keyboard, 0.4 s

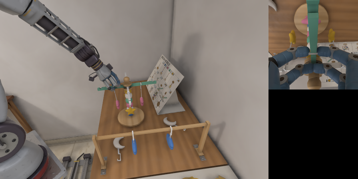R -126 385 655, 49 87 9, -13 -3 99, 11, tips 19 -13 130, 18 14 131, -18 5 130, -18 -5 130. Base. Camera 1382, -4 53 85, 100 8 0

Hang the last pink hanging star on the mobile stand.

> z2 thumb 0 -8 4 index 0 13 7 middle 0 12 7 ring 0 -12 7
